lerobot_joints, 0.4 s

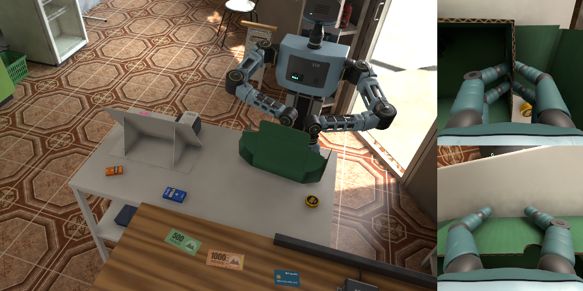R joints 81 17 -98 97 84 -81 -7, 392 3 868, -7 1 -100, 4 100 0, 51, tips 19 -37 131, 19 30 131, -19 38 131, -19 -39 130. L joints 79 36 -88 99 76 -93 -28, 466 144 904, 1 13 -99, 3 99 13, 0, tips 18 9 132, 19 -5 126, -19 -6 126, -19 8 127. Torso joints 702. Base. Camera 1629 185 2022, -67 -29 -68, -41 91 2
{"right_j1.pos": 80.8, "right_j2.pos": 17.3, "right_j3.pos": -98.2, "right_j4.pos": 97.5, "right_j5.pos": 83.9, "right_j6.pos": -80.7, "right_j7.pos": -6.9, "right_grip.pos": 45, "right_thumb_x.pos": 18.7, "right_thumb_y.pos": -36.7, "right_thumb_z.pos": 131.2, "right_index_x.pos": 18.6, "right_index_y.pos": 30.3, "right_index_z.pos": 131.2, "right_middle_x.pos": -18.6, "right_middle_y.pos": 37.8, "right_middle_z.pos": 130.6, "right_ring_x.pos": -18.6, "right_ring_y.pos": -38.7, "right_ring_z.pos": 130.4, "left_j1.pos": 78.7, "left_j2.pos": 35.8, "left_j3.pos": -88.2, "left_j4.pos": 99.4, "left_j5.pos": 76.2, "left_j6.pos": -93.4, "left_j7.pos": -28.1, "left_grip.pos": 0, "left_thumb_x.pos": 18.3, "left_thumb_y.pos": 9.0, "left_thumb_z.pos": 131.5, "left_index_x.pos": 18.6, "left_index_y.pos": -4.9, "left_index_z.pos": 126.1, "left_middle_x.pos": -18.6, "left_middle_y.pos": -6.0, "left_middle_z.pos": 126.3, "left_ring_x.pos": -18.6, "left_ring_y.pos": 7.7, "left_ring_z.pos": 126.8, "t1.pos": 702.3, "forward.pos": 0.0, "left.pos": 0.0, "turn_left.pos": 0.0}

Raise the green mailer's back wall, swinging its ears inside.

{"right_j1.pos": 79.7, "right_j2.pos": 17.2, "right_j3.pos": -98.4, "right_j4.pos": 95.7, "right_j5.pos": 84.7, "right_j6.pos": -80.2, "right_j7.pos": -8.5, "right_grip.pos": 65, "right_thumb_x.pos": 18.7, "right_thumb_y.pos": -45.2, "right_thumb_z.pos": 131.3, "right_index_x.pos": 18.6, "right_index_y.pos": 44.1, "right_index_z.pos": 131.9, "right_middle_x.pos": -18.6, "right_middle_y.pos": 44.0, "right_middle_z.pos": 131.6, "right_ring_x.pos": -18.6, "right_ring_y.pos": -43.6, "right_ring_z.pos": 131.4, "left_j1.pos": 78.7, "left_j2.pos": 35.6, "left_j3.pos": -88.2, "left_j4.pos": 99.0, "left_j5.pos": 76.4, "left_j6.pos": -93.5, "left_j7.pos": -28.4, "left_grip.pos": 0, "left_thumb_x.pos": 19.1, "left_thumb_y.pos": 3.5, "left_thumb_z.pos": 129.2, "left_index_x.pos": 18.6, "left_index_y.pos": 9.7, "left_index_z.pos": 117.2, "left_middle_x.pos": -18.6, "left_middle_y.pos": 7.6, "left_middle_z.pos": 118.2, "left_ring_x.pos": -18.6, "left_ring_y.pos": -6.9, "left_ring_z.pos": 118.1, "t1.pos": 701.5, "forward.pos": 0.0, "left.pos": 0.1, "turn_left.pos": 0.0}
